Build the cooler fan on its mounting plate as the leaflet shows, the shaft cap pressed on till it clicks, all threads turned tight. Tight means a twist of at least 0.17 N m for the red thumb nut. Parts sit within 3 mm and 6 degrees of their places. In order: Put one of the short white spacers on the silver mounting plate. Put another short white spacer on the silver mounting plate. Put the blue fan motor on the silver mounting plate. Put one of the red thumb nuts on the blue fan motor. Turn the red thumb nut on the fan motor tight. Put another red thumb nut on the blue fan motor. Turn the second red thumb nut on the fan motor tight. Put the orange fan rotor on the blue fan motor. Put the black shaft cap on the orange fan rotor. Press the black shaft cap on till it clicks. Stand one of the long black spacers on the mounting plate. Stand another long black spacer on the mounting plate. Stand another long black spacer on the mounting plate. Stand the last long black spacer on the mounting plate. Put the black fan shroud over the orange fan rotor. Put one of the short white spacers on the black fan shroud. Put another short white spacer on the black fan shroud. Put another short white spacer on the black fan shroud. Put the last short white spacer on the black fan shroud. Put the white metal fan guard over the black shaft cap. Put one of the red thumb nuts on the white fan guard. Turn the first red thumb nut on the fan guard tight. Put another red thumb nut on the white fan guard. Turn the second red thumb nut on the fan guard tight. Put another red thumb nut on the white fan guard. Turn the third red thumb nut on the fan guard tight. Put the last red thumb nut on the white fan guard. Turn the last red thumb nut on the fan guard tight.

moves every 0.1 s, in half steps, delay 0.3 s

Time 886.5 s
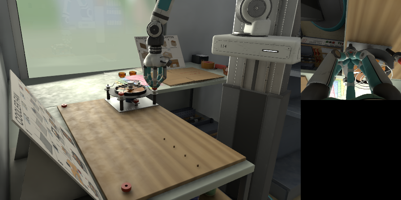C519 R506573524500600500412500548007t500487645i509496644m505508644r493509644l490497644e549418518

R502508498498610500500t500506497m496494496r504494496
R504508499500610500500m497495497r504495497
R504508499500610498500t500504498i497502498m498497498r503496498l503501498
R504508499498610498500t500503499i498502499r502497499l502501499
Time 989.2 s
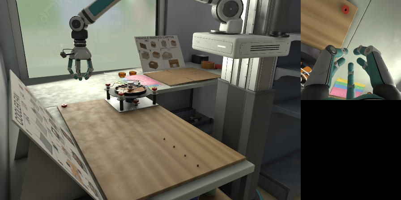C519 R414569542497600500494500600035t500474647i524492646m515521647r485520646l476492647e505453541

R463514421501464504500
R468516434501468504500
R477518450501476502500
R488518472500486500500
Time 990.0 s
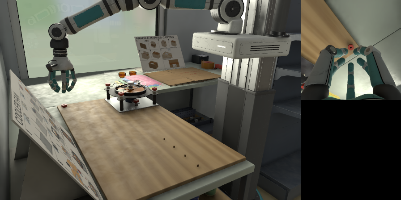C519 R401577515496600500453498588035t500474647i524492646m515521647r485520646l476492647e499478527

hold
hold
hold
hold
hold
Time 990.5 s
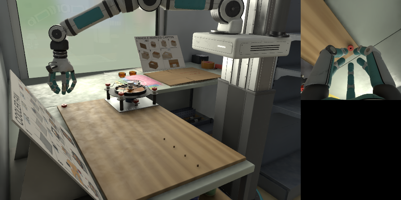C519 R401578515495600500453498588035t500474647i524492646m515521647r485520646l476492647e499479527

R503496503
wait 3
R502510501
R501526502
R501548504
R499558504
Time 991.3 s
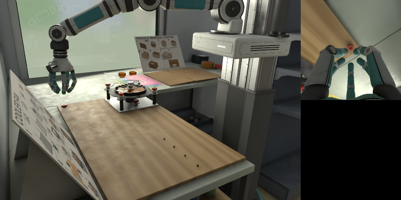C519 R401577515495600500453498588035t500474647i524492646m515521647r485520646l476492647e499480527

R501556502
R502546501499502502500
R502532501
R502520501501500502500
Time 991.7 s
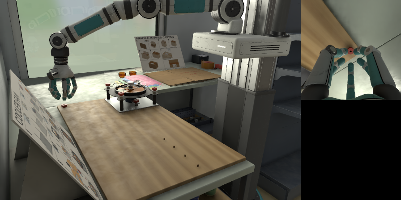C519 R400588516496600500453498588035t500474647i524492646m515521647r485520646l476492647e498492528

R502510501
hold
hold
Rt500502500i499501500m499499500r501499500l502500500
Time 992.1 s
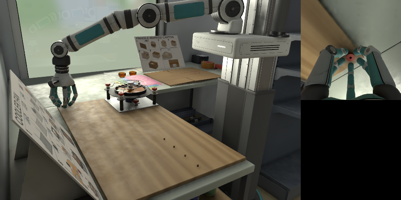C519 R400595516495600499454498589035t500474647i524492646m515521647r485520646l476492647e499496528

Rt500506500i496502500m497496500r503496500l505502500
Rt500509500i493503500m495493500r505494500l508503500
Rt500506500i491503500m494491500r506492500l505502500
Rt500506500i495501500m497495500r503496500l506502500
Rt500501500m500499500r500499500l501500500
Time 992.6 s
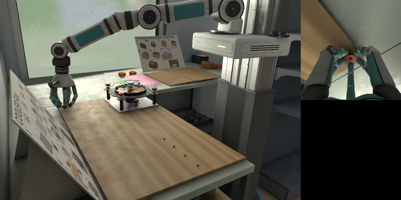C519 R400595516495600500453498588029t500478647i522493646m513519647r487518647l478493647e499497528

Rt500505498i496501498m497495497r503496497l506502497
Rt500508495i491503495m493491494r506492494l510503494
Rt500510494i488504492m491488491r508489492l513504492
Ri488504493m491489492r508490493l512504493
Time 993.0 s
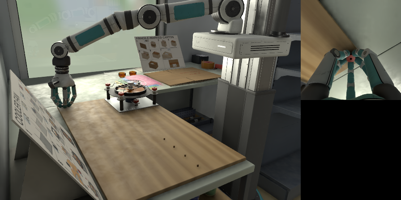C519 R400595516495600500453498588021t500482648i517494647m511515648r489515647l482494647e499497528

Ri489503494
hold
Rm492490493l511505494
R504494501
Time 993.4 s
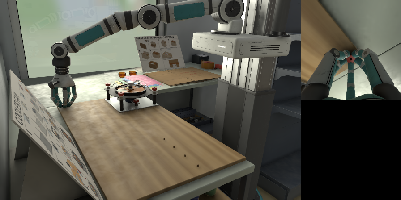C519 R400595516494600500453498588019t500483646i516495646m510514647r490514646l483494646e499497528

R504484501
R504468501
R507444504500498500500
R514422507500496500500
R531418515500490500500
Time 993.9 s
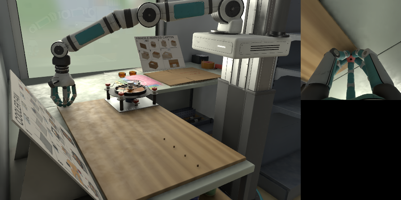C519 R400593516495600500453498588019t500483646i516495646m511514647r490514646l483494646e499495528

R545428523499484498500
R560442532499478498500
R577460540499472498500
R591472546499466498500
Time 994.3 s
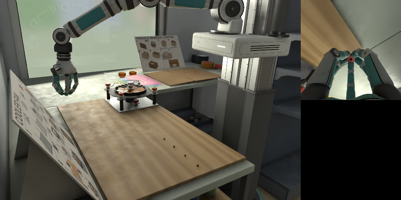C519 R405577519494600499447498585019t500483646i516495646m511514646r490514646l483494646e500469529

R596482551501464498500
R598484551502464499500
R598486551499464498500
R598486551499462498500
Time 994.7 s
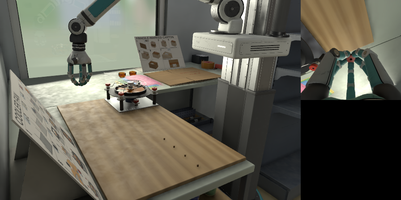C519 R423570528495600498429498570019t500483646i516495646m511514646r490514646l483494646e508447534

R598486551501462498500
R598486549502464499500
R596486549500464500500
R596486551499464498500i489502494m491490493l511505494
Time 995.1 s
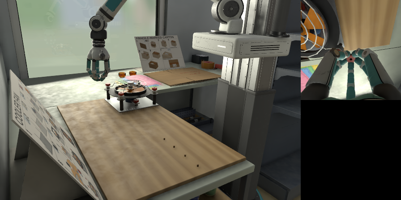C519 R444567539496600497412498548019t500483646i516495646m511514646r490514646l483494646e518432540

R596486551499462498500
R596488551499462498500
R596490549500464500500
R591500546500466500500
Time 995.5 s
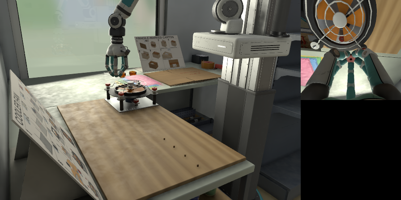C519 R464565550497600496403498523019t500483646i516495646m510514646r490514646l483494646e528422545

R576520538500470500500
R553532527500480500500
R526532514
R507526504
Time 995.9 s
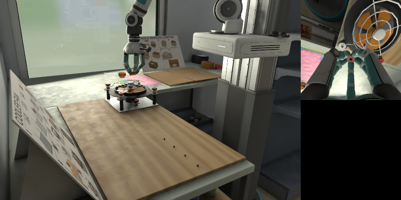C519 R482566559497600494400497498019t500483646i516495646m510514646r490514646l483495646e536416550

R500518500
R500512500
R500504500500498500500m490491493
R502500499
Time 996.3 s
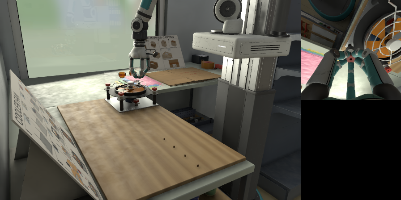C519 R485572561498600494400497494019t500483646i516495646m510514646r490514646l483495646e533419552

hold
hold
hold
hold
R500500500
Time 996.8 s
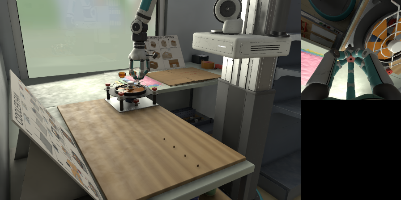C519 R485572561498600494400498493019t500483646i516495646m510515646r490514646l483494646e532419553

hold
R502500499
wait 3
R502504501
R502508501
R502510499
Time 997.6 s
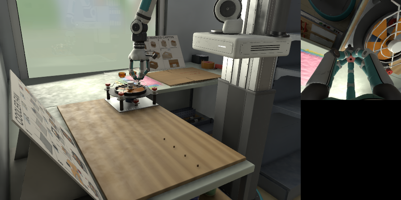C519 R485573561498600494400498494019t500483646i516495646m510515646r490514646l483494646e532420553

R502508499
R502504499502500499500
Rt500507496i491501496m492492494r507492495l509505495
Rt500508496i490501495m491491494r508491494l510506494
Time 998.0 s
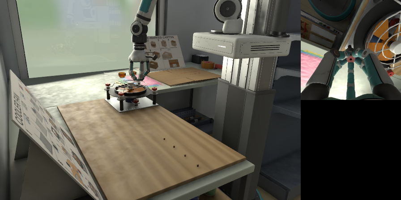C519 R485575561498600494400498494019t500483646i516495646m510515646r490514646l483494646e530421553

Rr509491494l511506494
Rt500506497i493501497m494494496r506494496l507504496
Rt500502499i498500499m498498499r502498499l503501499
Rt500499500i501500500m500501500r499500500l500499500
Rl499500500
Rt500499500i501500500m500501500r500501500
Rm501501500r500501500l499500500
Rt500497500i503499500m502502500r499503500l497499500
Rr498503499l497499499
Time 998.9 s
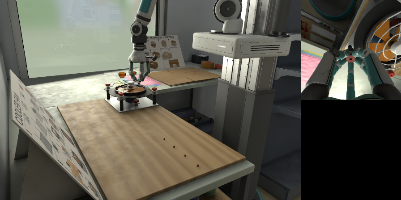C519 R485575561498600495400498494023t500481647i518495646m511516647r488516647l480494647e530421553

Ri502499500
Rr499501500l499500500
R502496501t500499500l500500501
R501482502506500498500i501499501
R500470500510494497500t500502500i499500500m499498500l501500500
R501476498508458498500t500505500i496501500m497495500r503497500l504501500
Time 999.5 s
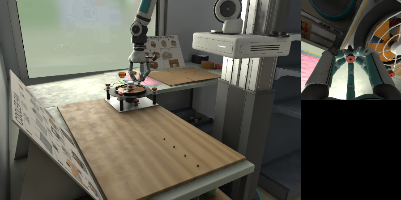C519 R485575561498600495400498494028t500478647i520494646m513518647r486518646l478493646e530421553

R504490499504420499500t500505500i495502500l506502500
R502496501500402500500t500506500i495502500m497495499r503496500
R501498502500400500500i496501500r503496500l506502499
R501500502500400500500i497501500r503496500
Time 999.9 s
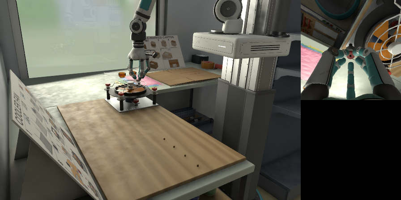C519 R485571561500600500404500473023t500481647i519494647m511515647r488517647l480493647e533419550

R502500499500398500500t500503498i496501498m497496498r502497498l505502498
R502498499500398500500t500500499i499500500m499499500r501498500l501500500
R502498499500398500500t500499500
R502498501500398500500t500499501m501501501
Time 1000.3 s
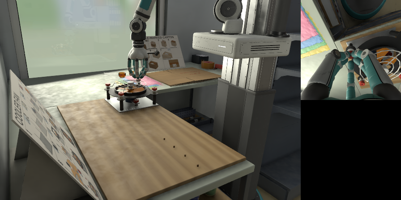C519 R485571561500600500439500420015t500486647i515495647m509512646r491514647l485495647e533419550

R502498501500398500500
R502498501500398500500
R502498499500400500500
R502498499500400500500
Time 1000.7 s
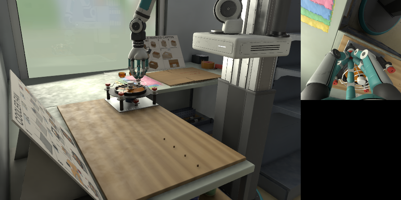C519 R485571561500600500520500402012t500486647i514495647m508511646r491512647l487495646e533419550

R502500499500404500500
R502510501500440500500
R502520501500484500500
R502516501500540500500
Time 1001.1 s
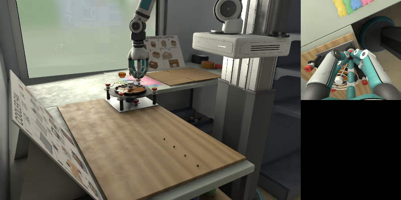C519 R485571561500600500581500441012t500486647i514495647m508511647r492512647l487495646e532419550

R502510499501584502500
R502510499501606502500
R502510499498610501500i500501500m500501500
R502510499498610501500r500499500
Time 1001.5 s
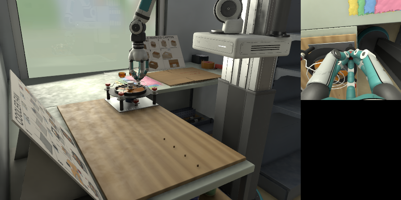C519 R485573561500600501579500439012t500486647i513495646m508511646r492512647l486496646e531420550

R502510499500610500500
R502510499500610500500
R502510499500610500500
R502510501500610500500t500499500i500502501m500501501
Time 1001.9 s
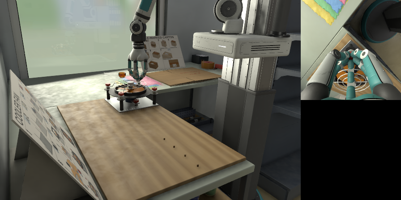C519 R485573561500600500513500401012t500486647i514495646m509511646r492512647l487496646e531420551

R502510501500610500500l500499501
R502510499498610501500
R502510499498610501500m500501501
R502510501500610500500r500499500
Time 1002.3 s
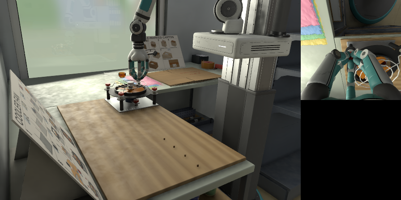C519 R485573561500600501446500416012t500486647i514495646m509511646r492512646l487496646e531420550

R502510499500610500500t500501500i501503501
R502510499500610500500m500500499
R502510501500610500500
R502510501500610500500
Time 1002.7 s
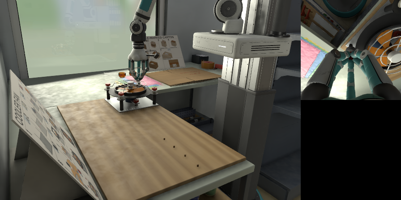C519 R485573561500600500401500489013t500485647i513495647m508512647r491512647l486496647e531420551

R502510499500610500500
R502510499500610500500i502503500
R502510501500610500500
R502510501498610501500i502502500l500499500
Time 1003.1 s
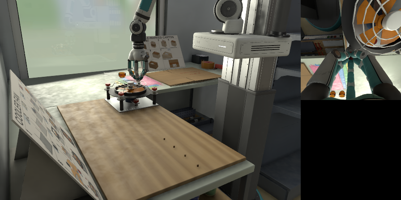C519 R485573561500600501422499563013t500486647i513495647m508512646r491512647l486496647e531420550

R502510499498610501500
R502510499500610500500
R502508499500610500500
R502508499500610500500t500499500
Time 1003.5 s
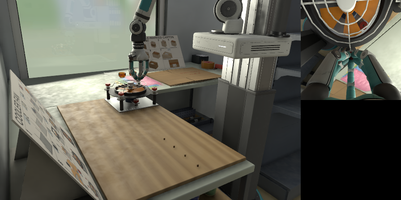C519 R485573561500600500480500598013t500486647i513496646m508512646r491512647l487496647e531420551

R502508499500610500500
R502508499500610500500r501498499
R502508499500610500500
R502508499500610500500i501502501
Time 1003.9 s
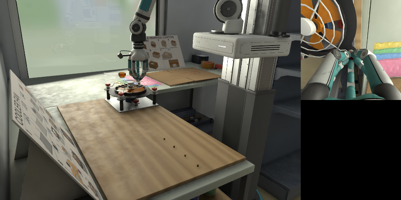C519 R485573561500600500564500577013t500486646i514496646m508512646r492512647l487496646e531420551

R502508499500584500500
R502508499500542500500l499499501
hold
Rt500501500
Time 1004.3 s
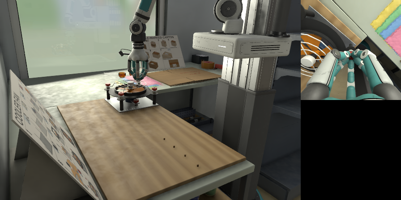C519 R485573561500600500599500511013t500485647i514496646m508512646r492512647l487496646e531420551

hold
hold
R504502501r501497500
R504494501i501501501l498499501
